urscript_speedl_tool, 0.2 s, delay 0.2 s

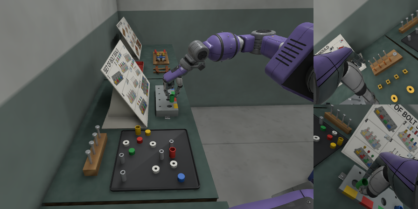R 62 430 750, -1 100 -1, -100 -1 -6, 9, tips 15 29 124, 16 60 125, 7 44 64, -10 42 57. L 98 284 89, 0 100 0, 100 0 1, 96, tips 15 12 123, 21 -106 124, 4 -106 125, -13 -107 122. Base. Camera 516, -1 54 84, 100 1 0

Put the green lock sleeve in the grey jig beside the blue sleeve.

speedl(in_tool([-0.198, 0.014, 0.020, -0.04, 0.01, 0.08]), a=5) # right
rq_move(255) # right
set_thumb([0.000, 0.000, 0.000]) # right
set_index([0.000, 0.000, 0.000]) # right
set_middle([0.000, 0.000, 0.000]) # right
set_ring([0.000, 0.000, 0.000]) # right
speedl(in_tool([0.000, 0.000, 0.000, 0.00, 0.00, 0.00]), a=5) # left
rq_move(0) # left
set_thumb([0.000, 0.000, 0.000]) # left
set_index([0.000, 0.000, 0.000]) # left
set_middle([0.000, 0.000, 0.000]) # left
set_ring([0.000, 0.000, 0.000]) # left
set_base([0.000, 0.000, 0.00])
